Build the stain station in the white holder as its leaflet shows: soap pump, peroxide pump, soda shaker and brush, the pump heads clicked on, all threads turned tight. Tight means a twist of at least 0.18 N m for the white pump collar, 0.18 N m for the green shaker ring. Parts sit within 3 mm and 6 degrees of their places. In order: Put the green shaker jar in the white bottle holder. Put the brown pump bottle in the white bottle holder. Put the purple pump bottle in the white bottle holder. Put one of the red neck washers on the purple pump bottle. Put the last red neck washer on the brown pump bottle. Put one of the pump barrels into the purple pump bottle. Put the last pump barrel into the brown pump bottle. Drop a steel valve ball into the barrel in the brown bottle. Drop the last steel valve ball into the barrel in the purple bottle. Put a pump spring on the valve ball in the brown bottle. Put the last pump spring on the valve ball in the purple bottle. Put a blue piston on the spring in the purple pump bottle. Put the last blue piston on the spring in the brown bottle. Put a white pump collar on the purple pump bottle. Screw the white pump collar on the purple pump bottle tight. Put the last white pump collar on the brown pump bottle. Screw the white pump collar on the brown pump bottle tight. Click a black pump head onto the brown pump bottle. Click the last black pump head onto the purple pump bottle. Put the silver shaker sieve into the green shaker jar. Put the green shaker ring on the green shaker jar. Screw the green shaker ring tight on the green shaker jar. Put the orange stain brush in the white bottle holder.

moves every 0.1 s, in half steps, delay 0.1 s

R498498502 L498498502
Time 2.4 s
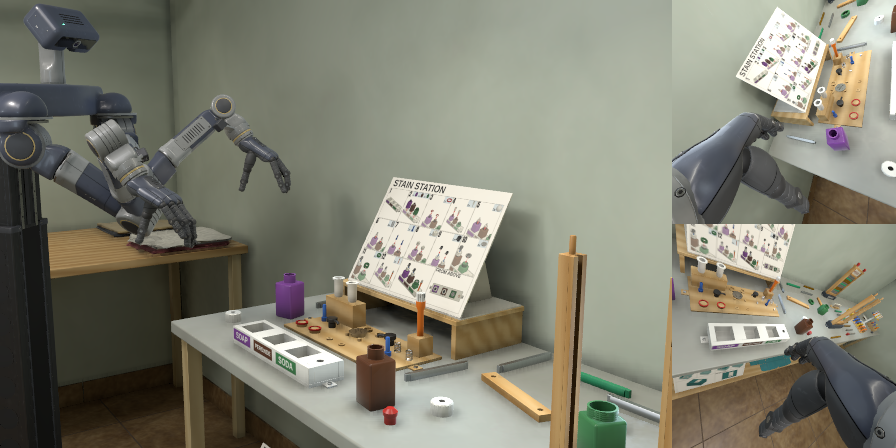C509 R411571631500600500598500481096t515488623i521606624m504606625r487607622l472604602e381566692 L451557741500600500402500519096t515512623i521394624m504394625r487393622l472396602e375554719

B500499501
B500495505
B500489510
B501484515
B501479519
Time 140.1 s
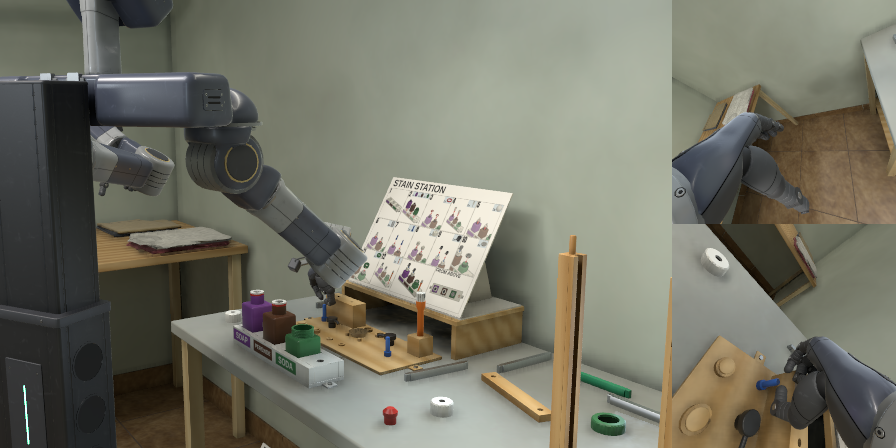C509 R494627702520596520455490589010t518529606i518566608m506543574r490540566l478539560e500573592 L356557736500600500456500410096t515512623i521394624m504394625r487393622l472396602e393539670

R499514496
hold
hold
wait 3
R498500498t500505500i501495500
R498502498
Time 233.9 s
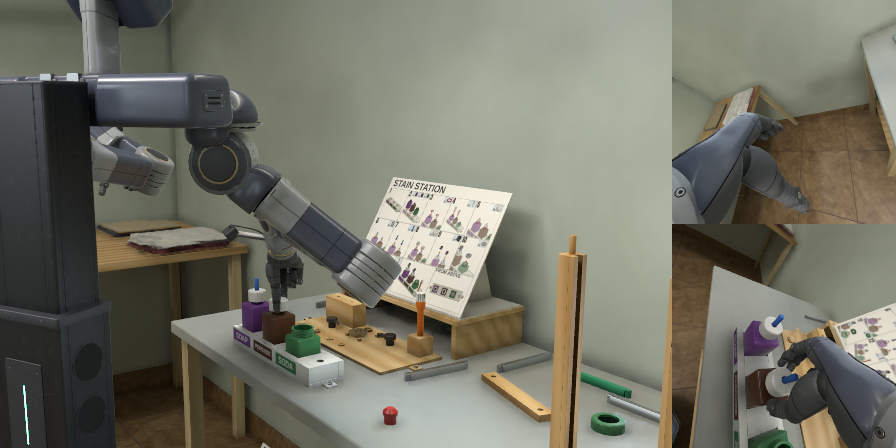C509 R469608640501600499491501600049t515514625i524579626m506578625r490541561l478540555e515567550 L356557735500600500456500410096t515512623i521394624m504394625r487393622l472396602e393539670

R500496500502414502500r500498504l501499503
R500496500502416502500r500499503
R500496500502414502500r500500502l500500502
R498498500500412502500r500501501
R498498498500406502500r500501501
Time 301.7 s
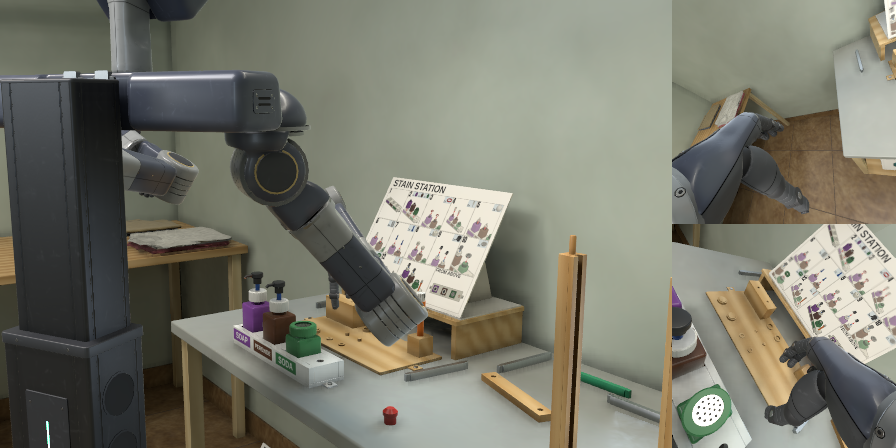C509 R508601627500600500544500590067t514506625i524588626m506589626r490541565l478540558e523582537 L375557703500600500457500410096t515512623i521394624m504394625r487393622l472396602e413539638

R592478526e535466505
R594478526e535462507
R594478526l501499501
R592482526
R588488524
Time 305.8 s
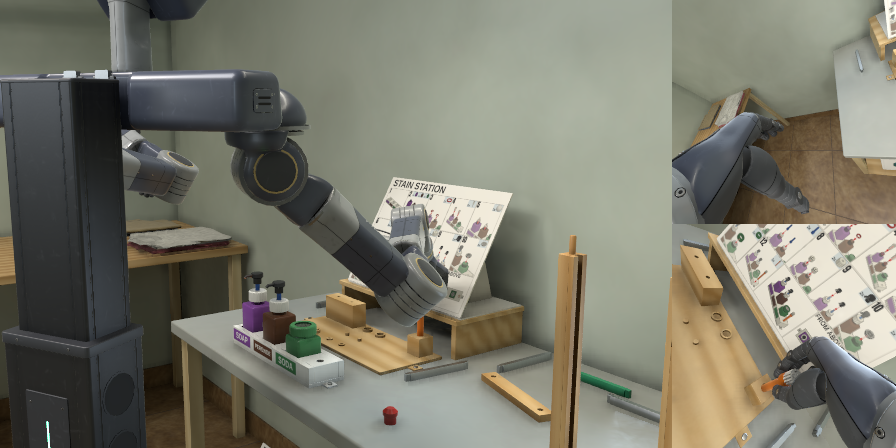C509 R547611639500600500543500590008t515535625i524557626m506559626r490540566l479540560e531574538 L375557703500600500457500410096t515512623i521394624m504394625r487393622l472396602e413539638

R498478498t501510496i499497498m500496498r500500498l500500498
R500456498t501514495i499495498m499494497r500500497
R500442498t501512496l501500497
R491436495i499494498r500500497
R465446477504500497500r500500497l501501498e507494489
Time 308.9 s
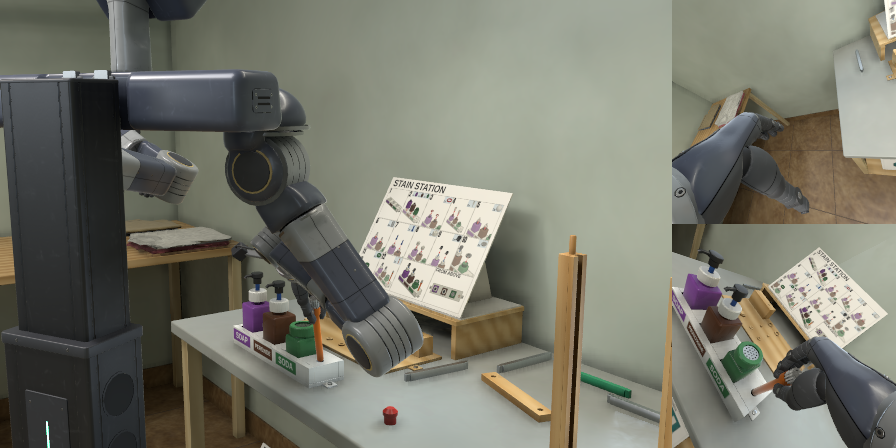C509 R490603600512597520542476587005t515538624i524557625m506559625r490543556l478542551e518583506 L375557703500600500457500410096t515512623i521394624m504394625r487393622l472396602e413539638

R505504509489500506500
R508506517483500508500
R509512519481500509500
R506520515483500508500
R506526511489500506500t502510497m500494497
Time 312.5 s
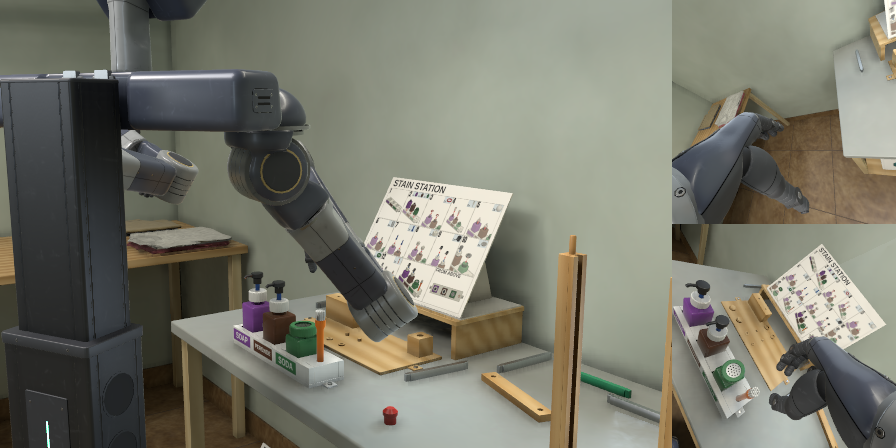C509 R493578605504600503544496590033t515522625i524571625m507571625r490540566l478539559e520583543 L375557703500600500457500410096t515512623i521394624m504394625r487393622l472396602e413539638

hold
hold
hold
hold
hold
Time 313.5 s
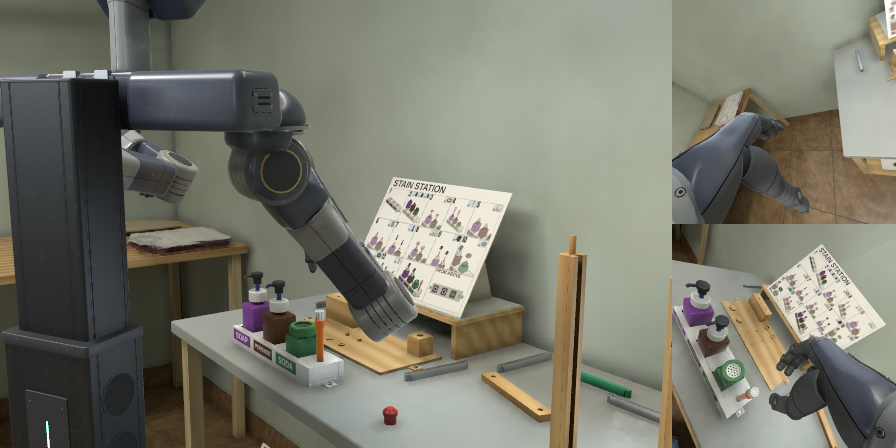C509 R493578605504600503544496590033t515522625i524571625m507571625r490540566l478539559e520583543 L375557703500600500457500410096t515512623i521394624m504394625r487393622l472396602e413539638

hold
hold
hold
hold
hold
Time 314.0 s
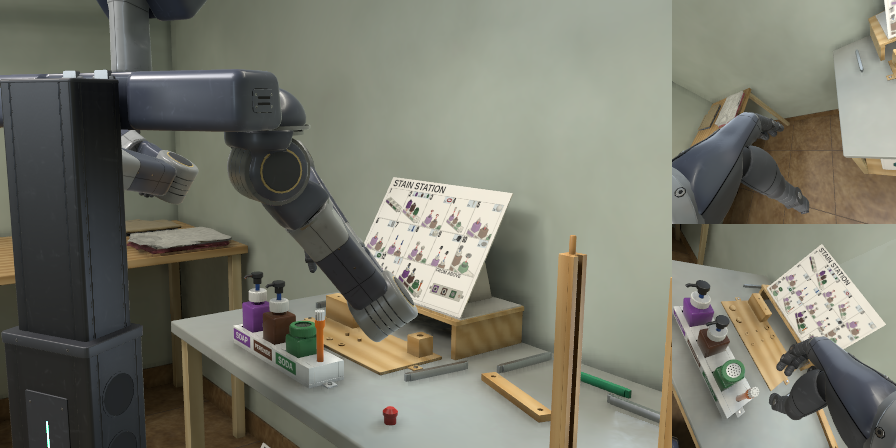C509 R493578605504600503544496590033t515522625i524571625m507571625r490540566l478539559e520583543 L375557703500600500457500410096t515512623i521394624m504394625r487393622l472396602e413539638

hold
hold
hold
hold
hold
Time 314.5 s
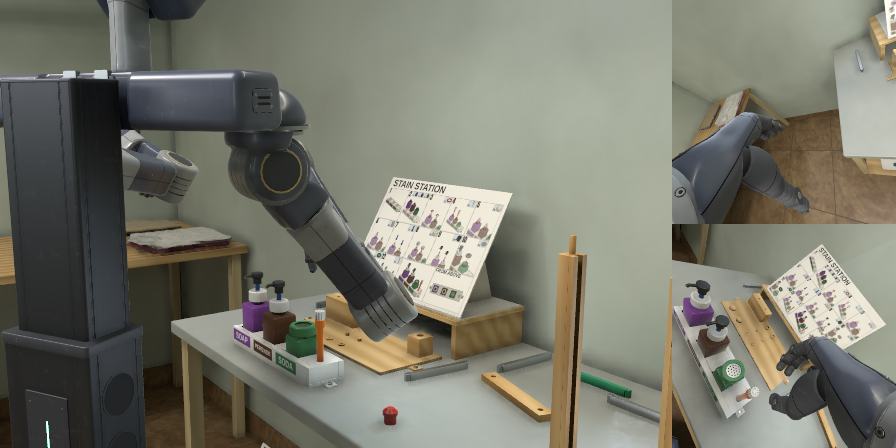C509 R493578605504600503544496590033t515522625i524571625m507571625r490540566l478539559e520583543 L375557703500600500457500410096t515512623i521394624m504394625r487393622l472396602e413539638

done
